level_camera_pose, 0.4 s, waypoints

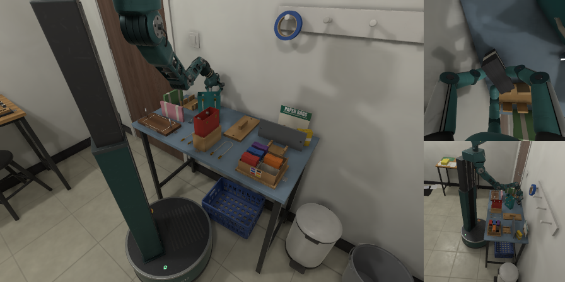R -1 589 1248, 5 98 17, -97 9 -23, 36, tips 0 -25 150, 26 15 152, -20 12 150. Base. Camera 680, -1 61 79, 100 2 0
R500647562505598517403509477036t500500500i500500500m500500500 B500500500

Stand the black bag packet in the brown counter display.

R492610552512593534410525463021t500505498i486492494m508496496
